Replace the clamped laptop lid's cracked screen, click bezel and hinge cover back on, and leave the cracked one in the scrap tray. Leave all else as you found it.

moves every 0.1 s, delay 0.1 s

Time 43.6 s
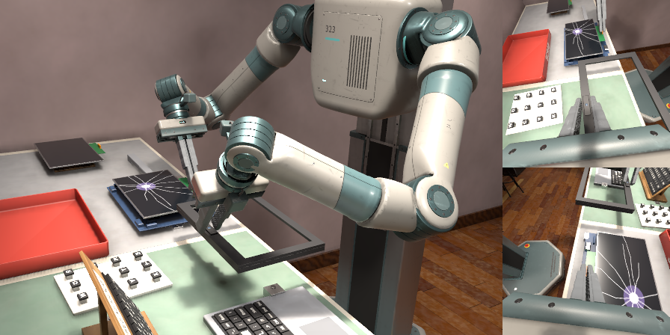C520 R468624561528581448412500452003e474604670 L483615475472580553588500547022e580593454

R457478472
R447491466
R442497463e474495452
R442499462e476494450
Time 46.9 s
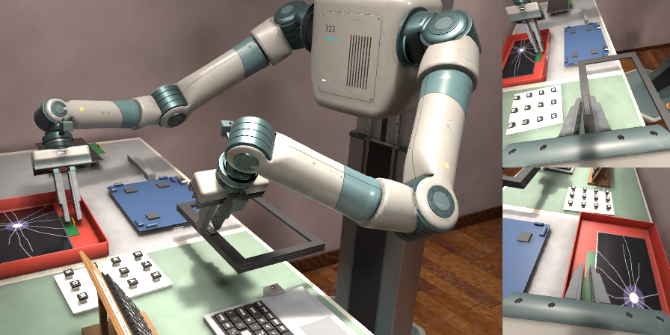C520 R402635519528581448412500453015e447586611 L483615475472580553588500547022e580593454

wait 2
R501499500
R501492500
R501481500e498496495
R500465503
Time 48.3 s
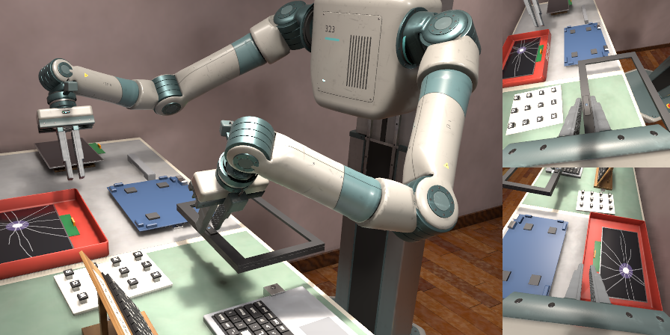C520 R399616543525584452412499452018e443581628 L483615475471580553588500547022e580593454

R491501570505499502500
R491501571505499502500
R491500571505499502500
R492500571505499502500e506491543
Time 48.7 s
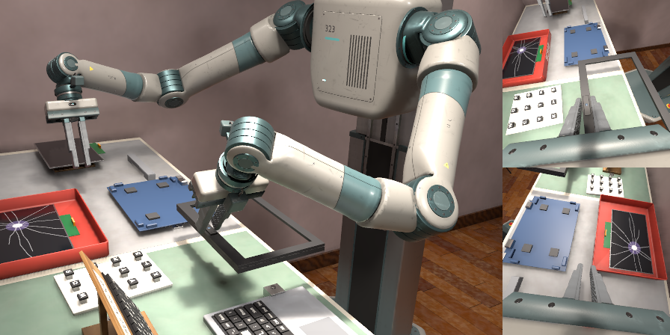C520 R395617566523587457413500451018e444580644 L483615475471580553588500547022e580593454

R492501571505500503503e507491541
R492501571505500503500
R491501571505499503500
R491500571505499502500
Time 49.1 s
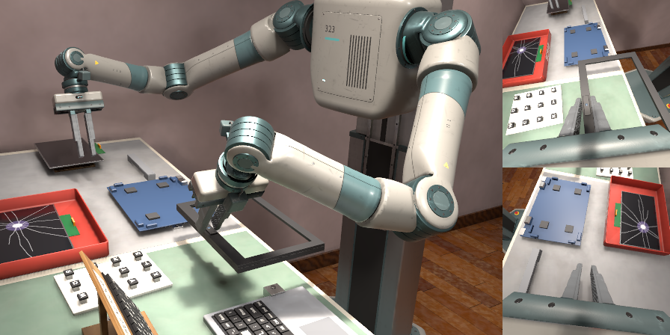C520 R392618589521590462413499451021e447577659 L483615475472580553588500547022e580593454

R491500571505499502500
R492500571505500502500
R492500571505500503500e510483533
R492501571505499503503e510485529
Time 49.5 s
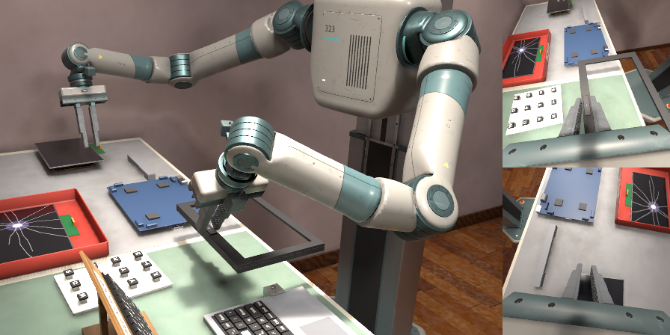C520 R389618612519592467413500451021e450571673 L483615475472580553588500547022e580593454

R491500570505499503500e509483526
R491502569505499502500
R492504567505500502500
R494510556504500502500
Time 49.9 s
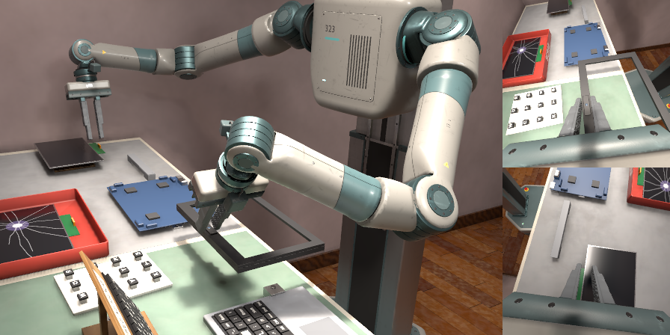C520 R385619635517594471413500450024e453565683 L483615475471580553588500547022e580593454

R497517538503500502500
R499517520
R500512508
hold
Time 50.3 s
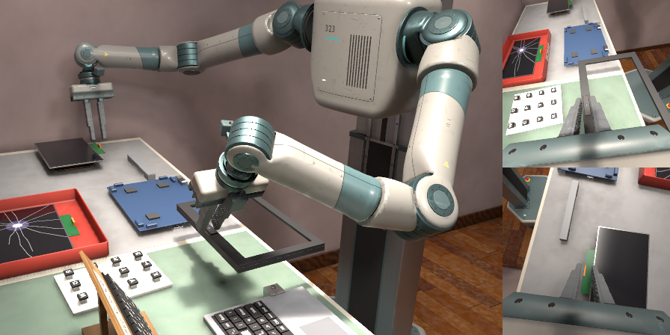C520 R383624647515595474414500450024e456562688 L483615475472580553588500547022e580593454

hold
hold
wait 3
R504501497500500500491
R505505496
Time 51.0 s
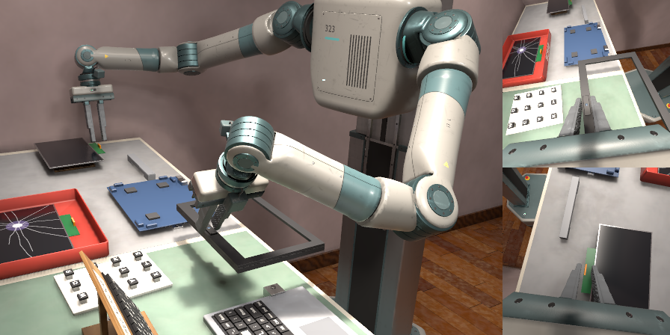C520 R383625648515596474414500450024e456562688 L483615475472580553588500547022e580593454

R505509496
R504511498
R503509499
R502506500
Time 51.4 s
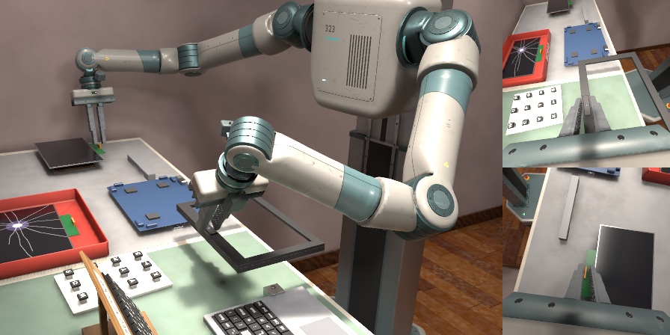C520 R384628647515596474414500450015e456563688 L483615475472580553588500547022e580593454

hold
hold
hold
R502499500500500500485
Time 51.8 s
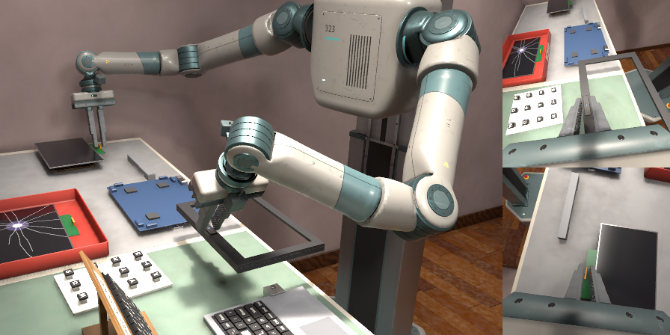C520 R384630647515596474414500450015e456564688 L483615475472580553588500547022e580593454

hold
hold
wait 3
R502489500
R503480498
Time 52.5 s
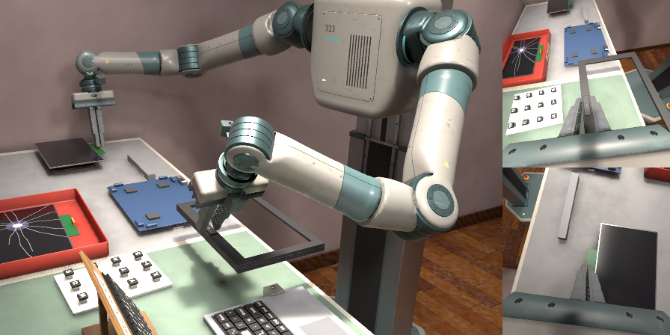C520 R384630647515596474414500450003e456564688 L483615475472580553588500547022e580593454

R511471490e503493507
R521469479500500501500
R534475467
R543484458
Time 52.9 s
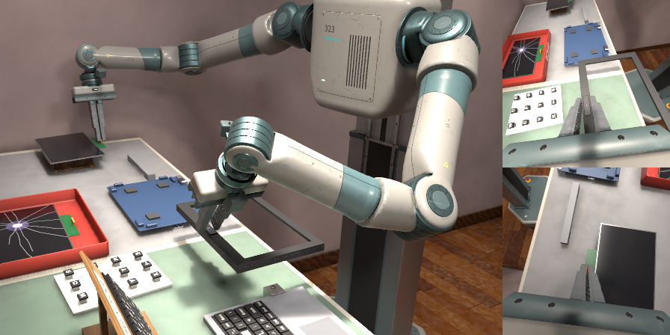C520 R387623644515596475413501450003e457562690 L483615475472580553588500547022e580593454

R549493452499501500500
R551497450e510507508
R552498449e508510504
R552498448e506515499
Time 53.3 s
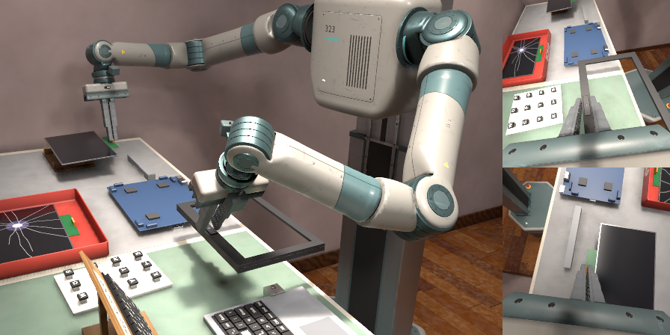C520 R401620630514596476413501451003e461560695 L483615475472580553588500547022e580593454

R552498448
R552498449
R552498449
R551498449
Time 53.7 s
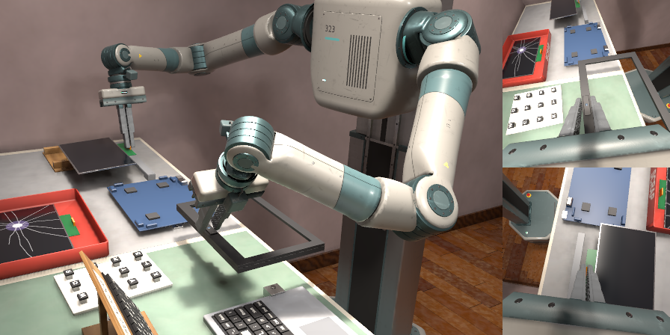C520 R417620614515596476413501451003e463565695 L483615475472580553588500547022e580593454

R551498449499501500500e496529477
R551498449e495533472
R551498449
R551498449
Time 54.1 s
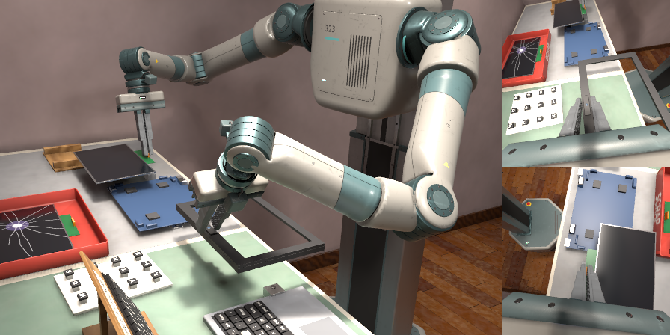C520 R434620597514596475412501452003e461573688 L483615475472580553588500547022e580593454

R551497449
R551497449e489527457
R551497450e487522455
R551499450499500500500e485515454
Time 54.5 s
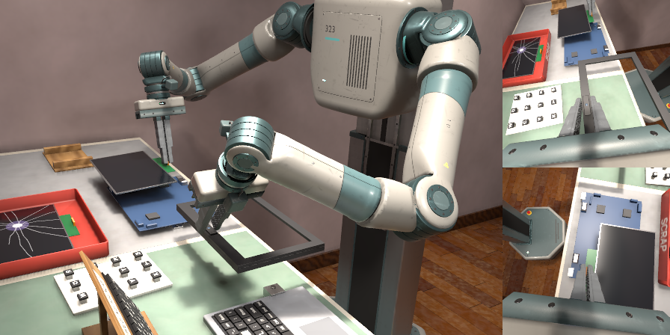C520 R450620580514596475412501452003e458583675 L483615475472580553588500547022e580593454

R548503453e487513455
R542509458e493517458
R530517471
R518521484
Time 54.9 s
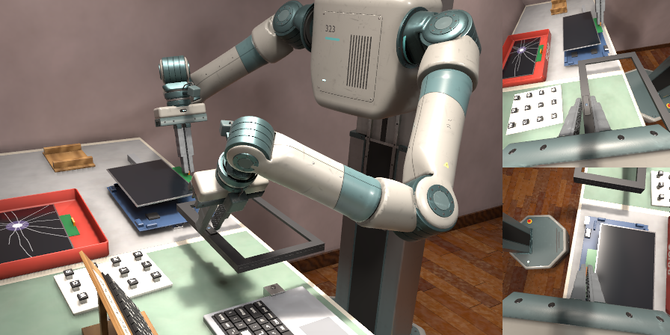C520 R466621565514596475412501452003e454588660 L483615475472580553588500547022e580593454

R508517494499501501500
hold
hold
hold
